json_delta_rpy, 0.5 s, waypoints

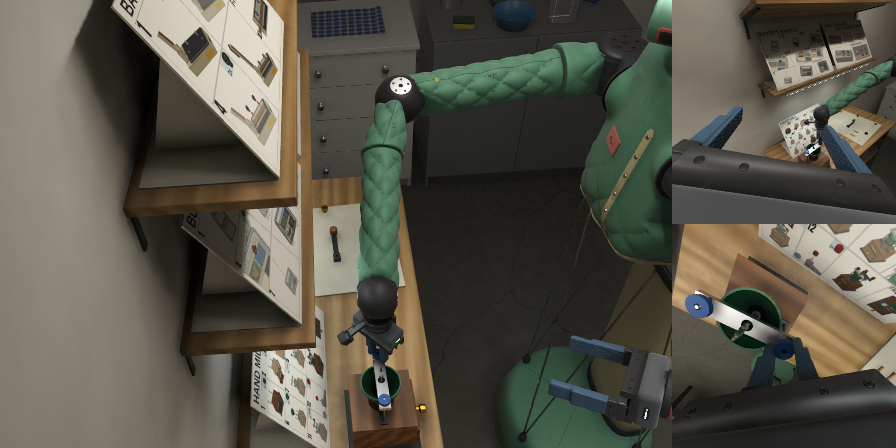R 745 250 210, 0 0 -100, 64 -77 0, 26. L 528 610 684, 82 -55 -16, -57 -74 -35, 110. Base. Camera 862 1073 1495, -4 -70 -72, -99 10 -5

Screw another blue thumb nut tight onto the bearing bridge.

{"right": {"position": {"x": -1.1, "y": -0.2, "z": -5.9}, "rotation": {"roll": 0.0, "pitch": -0.2, "yaw": -28.0}, "grip": 0.00}, "left": {"position": {"x": -0.2, "y": -0.4, "z": -0.4}, "rotation": {"roll": 0.1, "pitch": -0.1, "yaw": 0.0}}, "base": {"forward": -0.2, "left": 0.4, "turn_left": 0.1}}
